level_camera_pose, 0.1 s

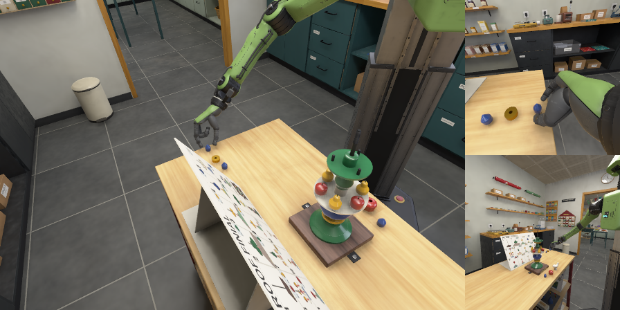R -139 606 737, 7 80 -60, -99 0 -11, 21, tips 15 22 125, 15 72 126, 7 43 74, -10 40 66. Camera 1403, -5 67 74, 100 8 0
R465651434507580440401500489021t500500500i500500500m500500500r500500500

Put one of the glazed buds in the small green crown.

R465653433504580440400500493020i501500500
